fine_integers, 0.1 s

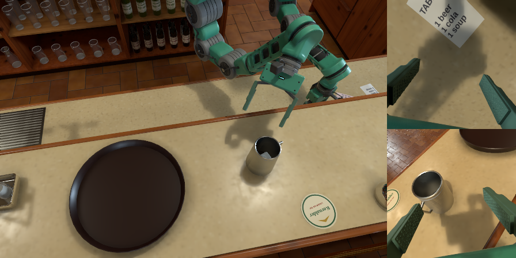R 535 -346 381, 38 -67 -64, -87 -49 0, 104. L 473 59 53, 0 0 -100, 0 -100 0, 104. Base. Camera 815 -742 1029, -45 25 -86, 49 87 0
53541,-34590,38119,21737,-12643,10116,10400,47325,5912,5334,31399,3,20,10400,0,0,0

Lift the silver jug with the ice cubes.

53508,-34645,38092,21735,-12622,10155,10400,47277,5829,5314,31415,2,8,10400,91,603,658
